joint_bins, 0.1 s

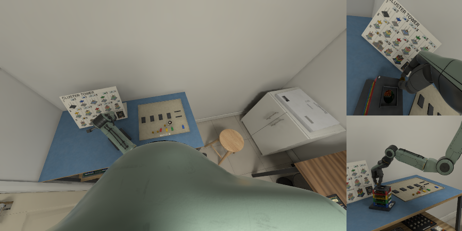R joints -38 18 90 -14 -74 24, 591 355 160, 0 1 -100, 97 23 0, 3, tips 20 41 148, 22 72 151, 8 53 77, -13 50 68. Torso joints 826. Base. Camera 98 -13 941, 52 -11 -85, -20 -98 0

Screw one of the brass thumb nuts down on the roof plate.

123 132 122 113 119 155 0 128 128 128 127 129 128 128 128 128 128 129 128 128 128 128 128
